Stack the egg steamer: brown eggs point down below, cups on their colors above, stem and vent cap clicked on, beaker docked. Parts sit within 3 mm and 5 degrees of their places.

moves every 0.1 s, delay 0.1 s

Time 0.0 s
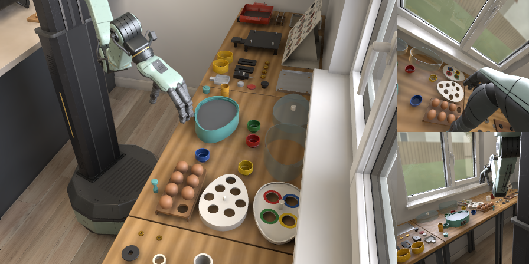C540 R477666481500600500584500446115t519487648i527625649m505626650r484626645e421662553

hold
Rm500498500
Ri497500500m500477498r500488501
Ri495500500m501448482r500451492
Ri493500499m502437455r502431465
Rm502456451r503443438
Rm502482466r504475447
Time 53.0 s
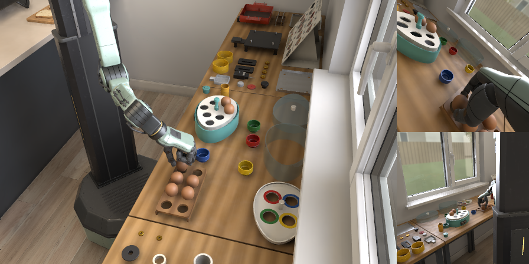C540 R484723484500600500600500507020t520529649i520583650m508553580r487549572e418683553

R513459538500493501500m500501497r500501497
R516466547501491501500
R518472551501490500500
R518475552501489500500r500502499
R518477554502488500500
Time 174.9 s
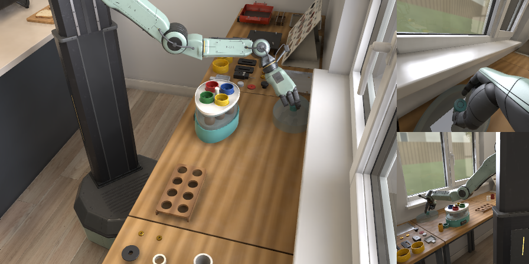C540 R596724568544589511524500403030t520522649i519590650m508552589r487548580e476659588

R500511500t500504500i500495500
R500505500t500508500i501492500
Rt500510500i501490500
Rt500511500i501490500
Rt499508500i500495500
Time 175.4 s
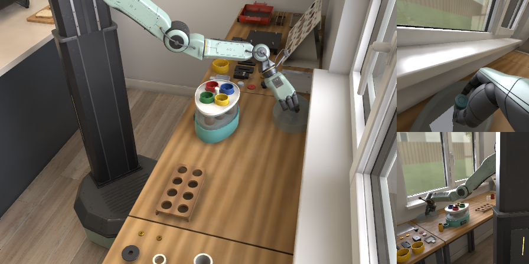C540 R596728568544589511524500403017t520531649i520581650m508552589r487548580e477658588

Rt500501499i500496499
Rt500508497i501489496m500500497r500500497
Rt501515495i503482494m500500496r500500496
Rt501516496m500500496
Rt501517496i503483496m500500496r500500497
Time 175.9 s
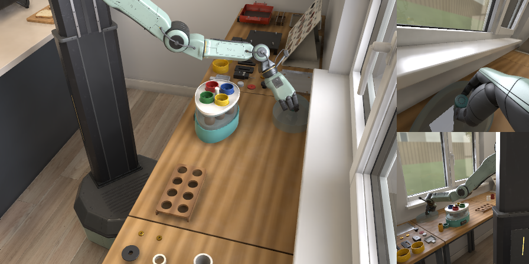C540 R596728568544589511524500403014t520532648i521578649m508552585r487548576e477658588

Rm500500496r500500497
Ri502483495m500500496r500500497
R500498500500499500500m500500496r500501497
R498490500500495500500m500500496r500501497
R495482501500490500500
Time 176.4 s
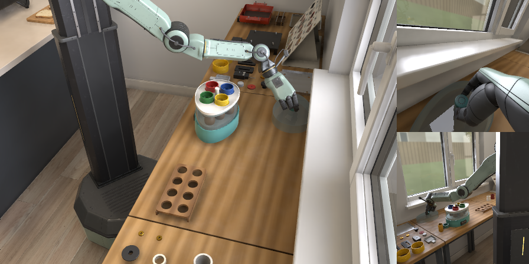C540 R596726568543589513527500404014t520532648i520578650m508552579r487549571e475660588

R491481502500484500500m500501497r500501497
R489484502500479500500
R488487502500476499500
R489491502500475499500m500501500r500502499
R489493502501475500500
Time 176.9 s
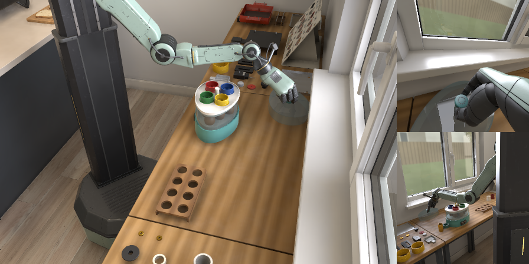C540 R590719571535589528562500422015t520532648i520578650m508554576r487551568e462671582

R489494503501475500500
R490495503501475499500
R489498503501475500500
R489499503500474500500
R490500503500473500500
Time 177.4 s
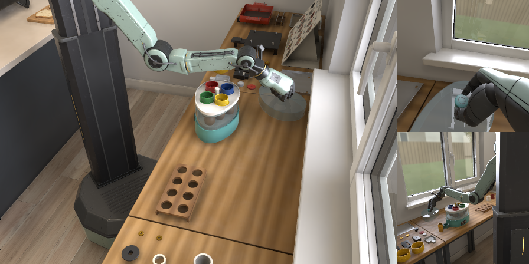C540 R583717573518589541592500460015t519532648i520578650m508554576r487552568e459672575

R489503503501472500500
R489505504501472500500
R489510504501473501500
R490515504501474501500
R492519503501480501500
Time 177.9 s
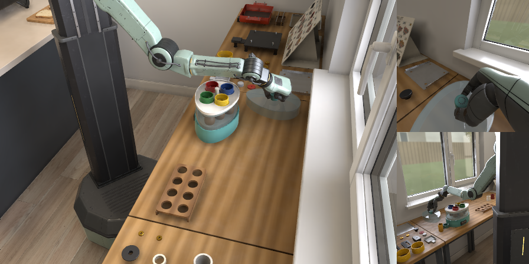C540 R576722576495589545599500511015t519532648i520578650m508554576r487552568e467664567

R495520502500489501500
R498515500500495500500
R499506500
hold
R499500500
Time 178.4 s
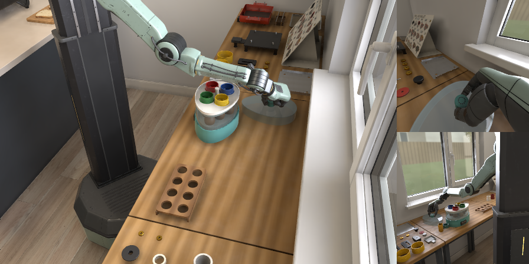C540 R575728576490589544597500522015t520532648i520578650m508554576r487552568e472659564

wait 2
R500501500t502514497i502487497
Rt501505499i501495499
R500502500t500499500i500501500
hold
Rt499499500
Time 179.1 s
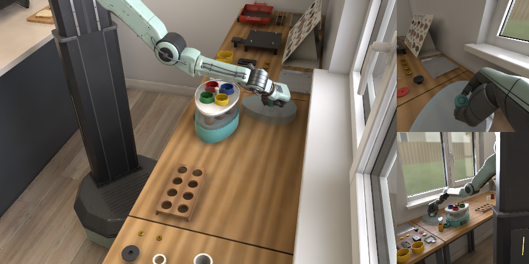C540 R575728576490589544598500522017t520531648i521580650m508554576r487552568e472659564

Rt499499500i500501500
Rt499497500i499502500
Rt499492500i499508500m500499503r500499503
Rt499488501i499511500m500498508r500497507
Rt499488501i499512500m500498509r500497508
Rt498491501i499509500m500500507r500498507
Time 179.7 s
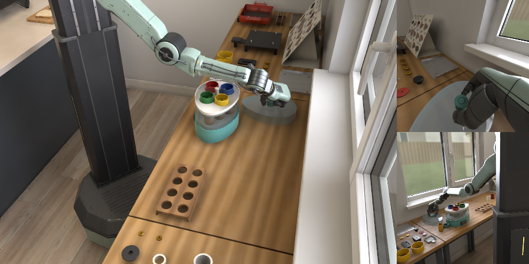C540 R575728576490589544598500522030t520522649i519591650m508552583r487549574e472659564

R499502500500501500500m500500505r500499505
R498500500498506500500t498495500i500499500m500500504r500500503
R498499501496512500500t499501500i501497500r500500502
R497498502495516499500t500509499i501495500m500500501r500500501
R497498502494520500500t501517498i501489499m500500497r500500497
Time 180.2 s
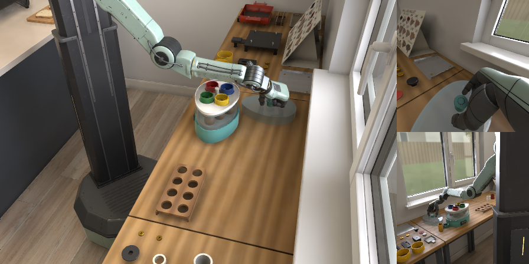C540 R575727576497591541600501506032t519520649i520592650m508552589r487548580e464668569

R498499502493523500500t501500500i499500500m500500499r500500499
R499499503492524501500t500496500i500502500m500500501r500500501
R499500503492525502500t500494501
R499499502492525502500
R499499502493525503500
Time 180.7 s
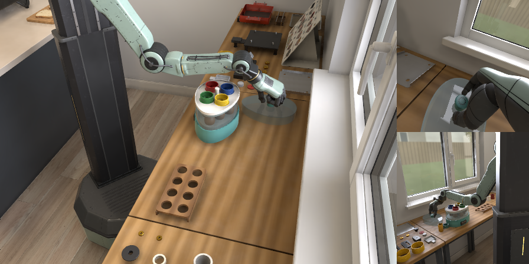C540 R574727576510596526592501460030t520522649i520590650m508552589r487548580e453676580

R500500502493525504500
R501500503493526505500
R502500503493528506500
R502499502493529507500
R502499502494527507500
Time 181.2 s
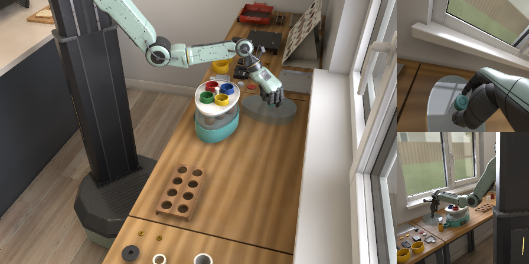C540 R575727577510599508560501420030t520522649i520590650m508552589r487548580e461672589

R501499502495526508500
R501499501496523507500
R502499501497519506500
R500499500498513505500
R500498500499506503500
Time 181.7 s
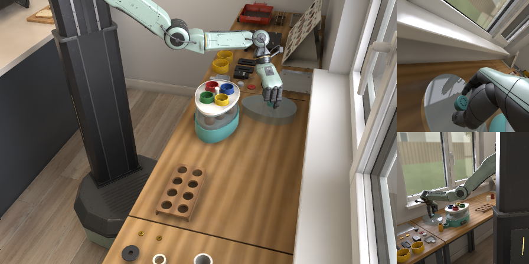C540 R575727577501600500525500403030t520522649i520590650m508552589r487548580e478656595

hold
hold
hold
hold
R499501500501501500500
R498501500t500504500
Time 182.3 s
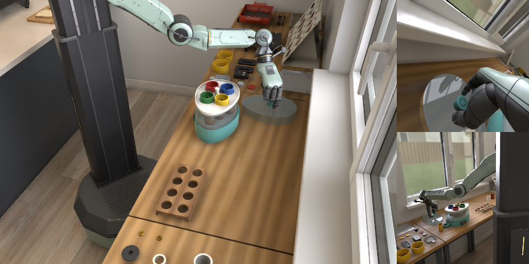C540 R575727577500600500523500403030t520522649i520590650m508552589r487548580e479655595

R498501500500501500500t500507500i500496501
Rt500510500i500493501
Rt499511500i500490500
R500501500t499504500
Rt500498500i501493500
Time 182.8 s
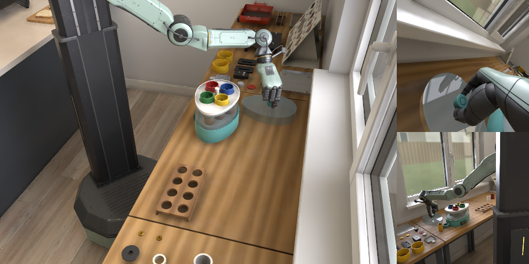C540 R574727577500600500522500402016t519533649i520583650m508552589r487548580e479655595

Rt501506498i501492498m500500499r500500499
Rt502515496i502487496m500500497r500500497
Rt502522494i503483495m500500496r500500496
Rm500500496r500500496
Rm500500496r500500497
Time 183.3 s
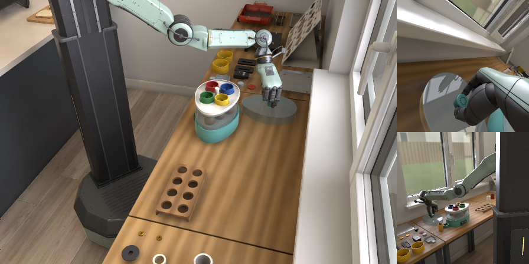C540 R574728577500600500522500402013t520534648i521580650m508552586r487548576e479655595

R500499500t501518495m500500496r500500497
Ri502482495m500500496r500500497
Rt502518495m500500496r500501497
R500498500m500500496r500501497
R500487500
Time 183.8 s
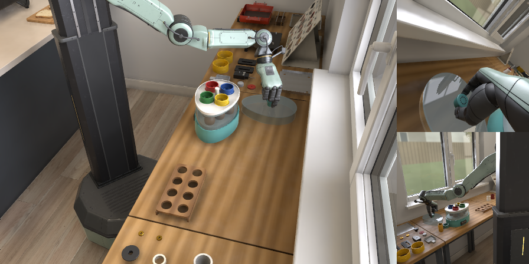C540 R574727577500600500522500402013t519534648i521580650m508552579r487549571e479655595

R499473500m500501498r500501497
R500456500
R499445499
R498440499500498500500m500501499r499502499
R497439499500497500500
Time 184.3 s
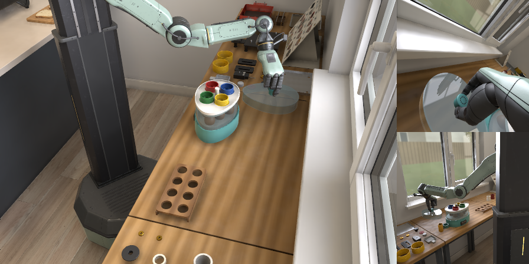C540 R574706577500600500522500403013t519534648i521580650m508553577r487550568e477657595

R494439498500495500500
R490441496500492501500
R485449495500488501500
R481456494500485500500
R477464492500482500500
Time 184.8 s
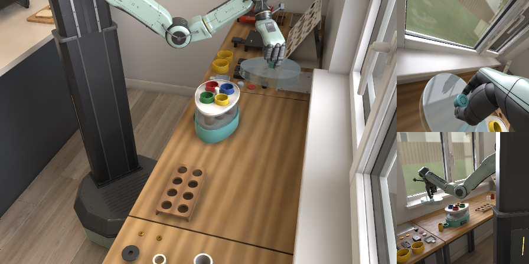C540 R568676575501600501538500408013t519534648i521580650m508554576r486552567e476659593

R474473490500479500500
R471481490500477500500
R467489489500474500500
R462497487500470500500
R459506486500468500500
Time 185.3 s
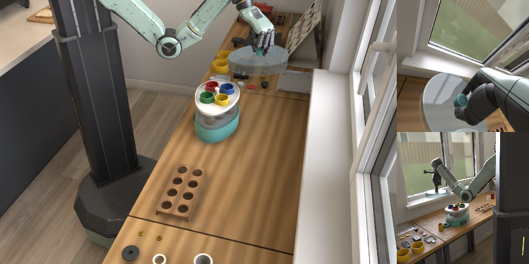C540 R552665570502600501574499433013t519534648i521580650m508554576r486552567e463670585

R458512486500468500500
R458518485501468500500
R458522486502468500500
R458527486501468500500
R458530486501468500500
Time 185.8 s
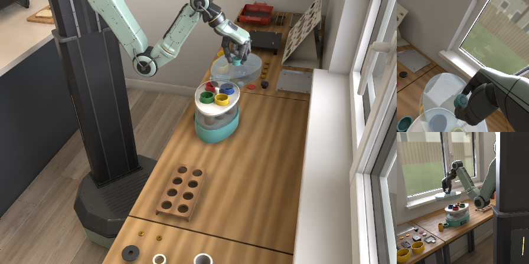C540 R529673562502600502599498489013t519534648i521580650m508554576r486552567e440682574

R465531488502474500500
R477528492502483500500t503517495
R488519496501491501500
hold
hold
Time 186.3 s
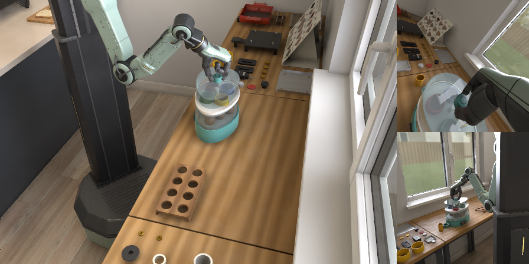C540 R515687557501600504597498524013t520535648i521580650m508554576r486552567e428686573

hold
hold
R499501499500501498500
R499503498500502496500
R499504499
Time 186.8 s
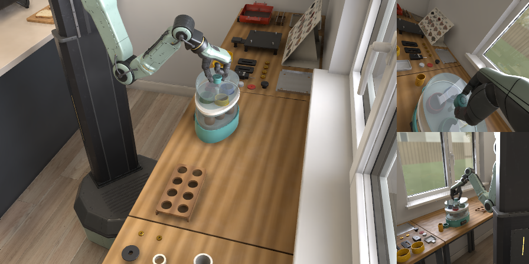C540 R515688557503600504597496523013t520535648i521580650m508554576r486552567e426686574

R499503500
R500504499
R500505499
R499504499
R499503498
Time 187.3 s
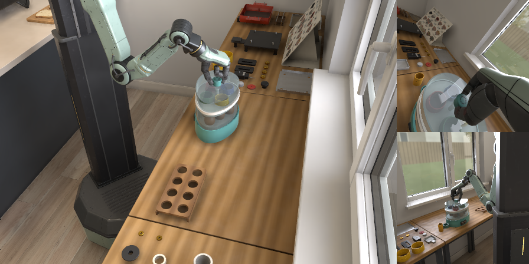C540 R515690557504600504597495522013t520535648i521580650m508554576r486552567e424687575

R500502499
R500502500499500500500
R500502501498500501500
R501502502497500501500
R501501502
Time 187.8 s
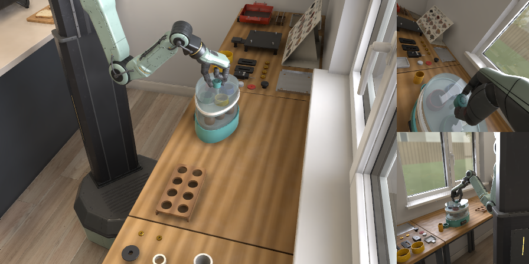C540 R515692557503600502597496522013t520535648i521580650m508554576r486552567e424687575

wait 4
R500501500t501508498i501491498
Rt501500500i500499500
R499502500t500499500i500501500
hold
R500502500t500499500i500500499
Rt500498500i500500499
Rt500494500i500504500m500500501r500500501
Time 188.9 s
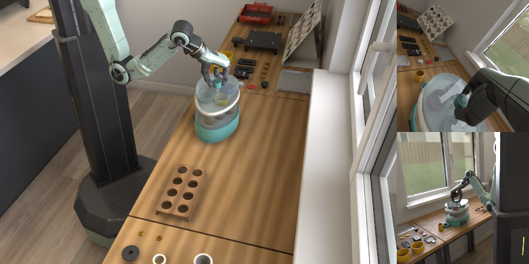C540 R515692557503600501597497522016t520533648i520583650m508554576r486552567e424687575

Rt499487501i499509500m500499506r500498505
Rt499485501i499507500m500498509r500499506
Rt499486501m500498509r500499506
R499499501t499489501m500500507r501499506
R500485503499500500500r501498505
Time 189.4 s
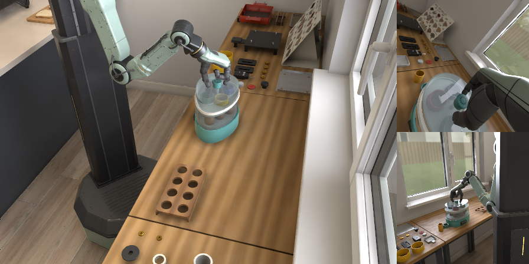C540 R515692557503600501597497522034t519518649i519591650m508552587r486550575e424687575

R502472508497500499500t500496500i500502500r500498504
R504475520494501499500t500502500m500500501
R506486532490503499500
R508491537488503498500t500503500r500500501
R508497537488503498500
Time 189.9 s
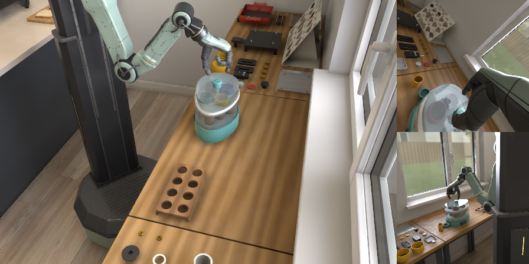C540 R518681569505599486598498519036t519518649i519592650m508552589r486548579e428686580

R507505536489503499500
R507509535489502499500
R507511535489502498500
R508516536489503498500
R508520537488503499500
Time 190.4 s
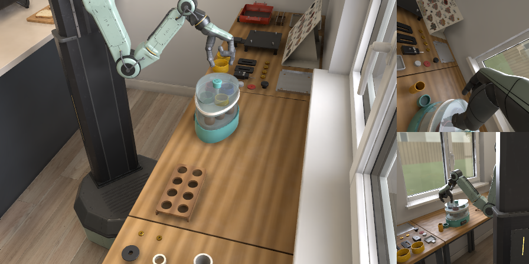C540 R522686588506593465599499514035t519518649i519592650m508552589r486548580e425687589

R508527538488503499500
R508537539488503499500
R507546535489502499500
R506553527491501499500
R504551516495501500500
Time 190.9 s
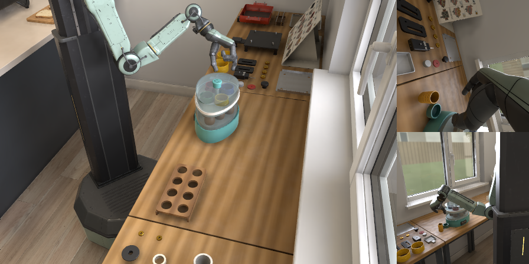C540 R526708607505583444600500509035t519518649i519592650m508552589r486548580e422688596

R501542507498500500500
R500528501
R500512499
hold
hold
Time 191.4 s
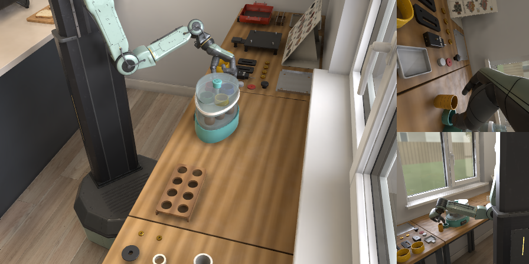C540 R526720609505582442600500509035t519518649i519592650m508552589r486548580e420688595

R500500500
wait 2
R500507500
R500515500
R500518500
R500517500t500502500i500499500
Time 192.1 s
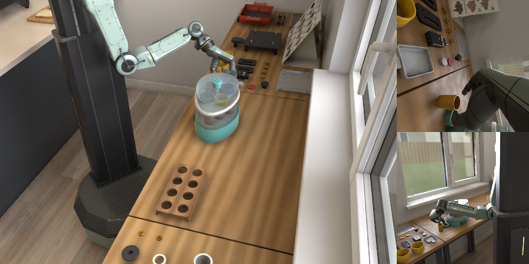C540 R526725609505582443600500509035t519518649i519592650m508552589r486548580e419688595

R499511500t500505500i500496500
R499505500t500508500i500492500
R500502500t501510500i501490501
Rt500511500i501490501
Rt500502500i500498500
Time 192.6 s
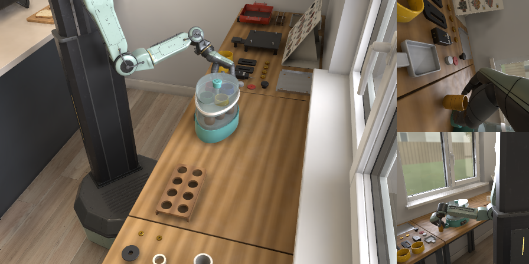C540 R526729609505582443600500509021t519528649i520584650m508552589r486548580e418688594

Rt501506499i501493498m500500498r500501498
Rt502512497i502487496m500500496r500500496
Rt501515496i502486496
Rt501516496i502485496m500500496r500500496
Rm500500496r500500497
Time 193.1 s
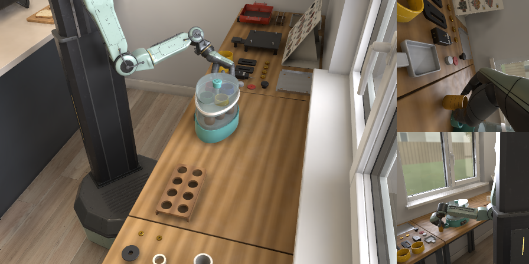C540 R526729609505582443600500509018t520530648i520582650m508552585r486548576e418688594

Rm500500496r500500497
Rm500500496r500501497
R500498500
R500489500m500500496r500501497
R500478499501501500500
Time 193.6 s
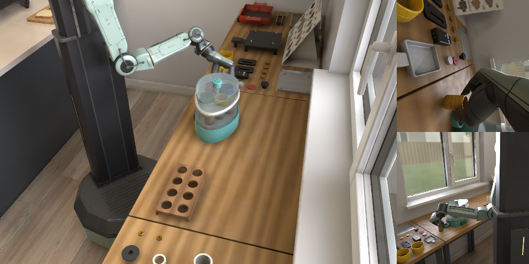C540 R526728609505582443600500509018t520530648i520582650m508553579r486549571e419688595

R500467493500503500500m500501498r500501497
R500463484500507500500
R500477469500514500500
R501496458499519500500m500501499r500501499
R501512468499515501500
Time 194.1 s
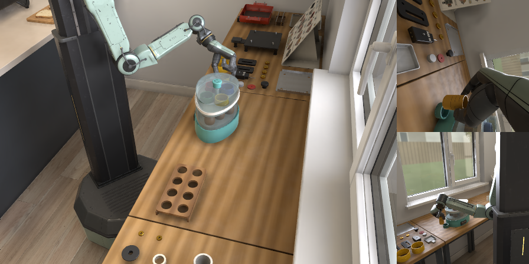C540 R526714599497582443600499493019t520530648i520582650m508553576r486551568e423687595

R500519484499508501500
R500514494499503500500
hold
hold
hold
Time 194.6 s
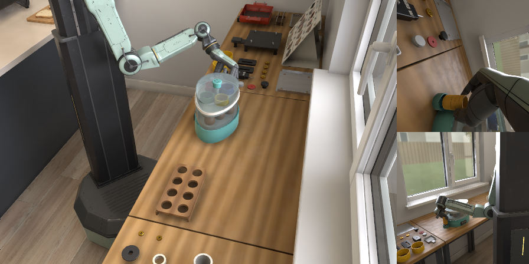C540 R526720592490582443598500482019t520530648i520582650m508554576r486551567e424687594

hold
R500502500499500499500
R500503500
R500504499
R500504499499499500500
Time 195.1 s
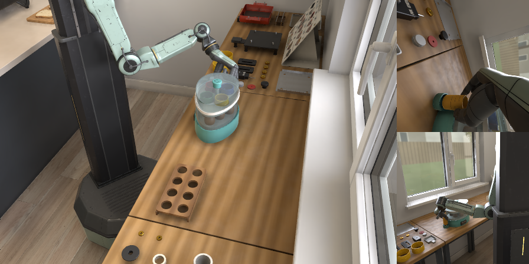C540 R526721592490581443598499482019t520530648i520582650m508554576r486551567e423687594

R500507500
R500509500500500500500
R500510500
R500510500
R500506500
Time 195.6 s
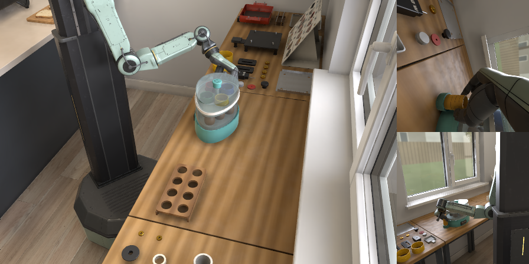C540 R526725592490581442598499482019t520530648i520582650m508554576r486551567e422688594

R500502500
hold
hold
hold
R500501500
R500503500t500512498i501489498
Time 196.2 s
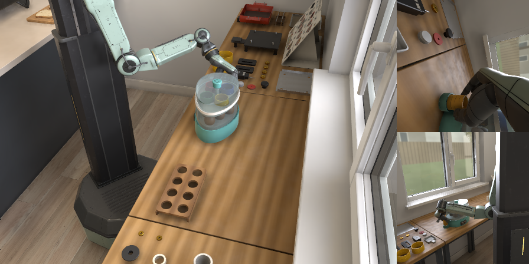C540 R526726592491581442598499483019t520530648i520582650m508554576r486551567e422688594

R500503500t500504499i500496499
R500502500t500499500i500500499
Ri500500499
Rt501499500i500501500
Rt501499500
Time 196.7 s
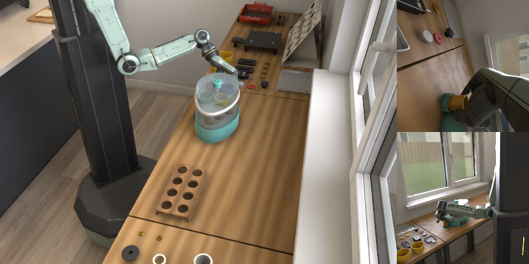C540 R526728592491581442598499482022t519528649i520583649m508554576r486551567e422688594

Rt501497500i500503501
Rt500494500i500506500m500499504r500499504
Rm500498508r500499506
Rm500498509r500499506
Rm499500507r500499506
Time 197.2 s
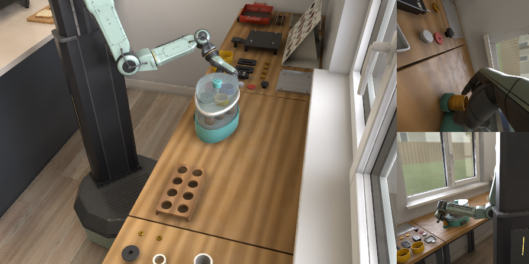C540 R526728592491581442598499482030t520522648i520590650m508552582r486550572e422688594

R500497500m499500506r500499506
R500485501r500499505
R501472503502500499500t500498500i500502500
R503460509506500499500t500494500i500506500
R505453514511500499500t500491500i500509500
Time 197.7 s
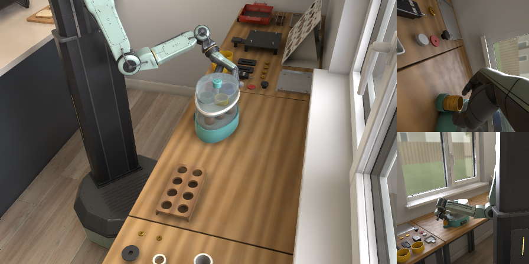C540 R527719593492583444598498483032t520521648i520592650m508552589r486549579e424687595

R507454520514500498500t500492500i500508500
R509457523516500497500
R507465520514500498500
R505475514510500499500
R502487507
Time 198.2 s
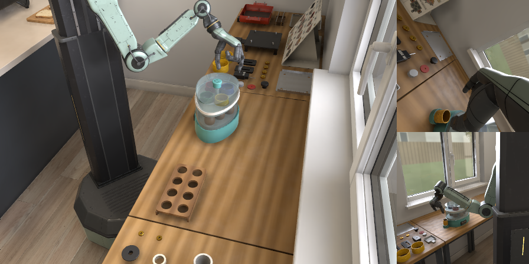C540 R530697604496594467599499483045t520512649i520601650m507552589r486549579e434684598

hold
R500500500
hold
hold
hold
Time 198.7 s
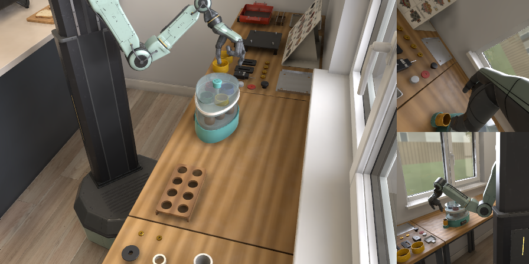C540 R531695606496595469598499483046t520512649i520601650m507552589r486549579e434684598

hold
hold
hold
hold
hold
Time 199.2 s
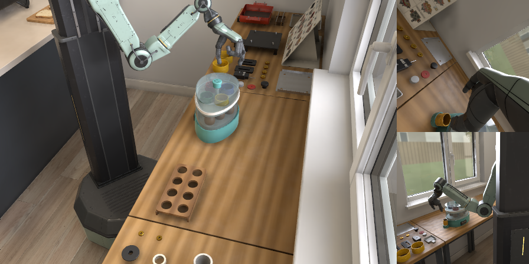C540 R531695606496595469598499483046t520512649i520601650m507552589r486549579e434684598

done
